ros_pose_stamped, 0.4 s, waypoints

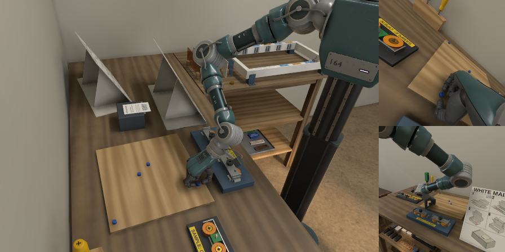R 433 -248 5, 0 0 -100, 87 -49 0, 12, tips 17 27 107, 18 66 107, 6 43 74, -10 40 66, -22 39 60. Base. Camera 968 119 754, -63 -49 -60, -64 77 4
pose: {position: {x: 0.4326, y: -0.2481, z: 0.0046}, orientation: {x: -0.864, y: -0.504, z: 0.001, w: 0.001}}
gripper: {position: 0.0120}
thumb: {thumb_x: 0.0172, thumb_y: 0.0275, thumb_z: 0.1065}
index: {index_x: 0.0177, index_y: 0.0656, index_z: 0.1074}
middle: {middle_x: 0.0062, middle_y: 0.0433, middle_z: 0.0745}
ring: {ring_x: -0.0097, ring_y: 0.0402, ring_z: 0.0662}
little: {little_x: -0.0215, little_y: 0.0389, little_z: 0.0597}
base: {forward: 0.0000, left: 0.0000, turn_left: 0.000}

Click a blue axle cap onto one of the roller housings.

pose: {position: {x: 0.4336, y: -0.2477, z: 0.0041}, orientation: {x: -0.864, y: -0.504, z: 0.002, w: 0.002}}
gripper: {position: 0.0033}
thumb: {thumb_x: 0.0172, thumb_y: 0.0327, thumb_z: 0.1066}
index: {index_x: 0.0178, index_y: 0.0580, index_z: 0.1078}
middle: {middle_x: 0.0061, middle_y: 0.0434, middle_z: 0.0740}
ring: {ring_x: -0.0102, ring_y: 0.0401, ring_z: 0.0661}
little: {little_x: -0.0212, little_y: 0.0390, little_z: 0.0601}
base: {forward: -0.0001, left: 0.0000, turn_left: 0.000}
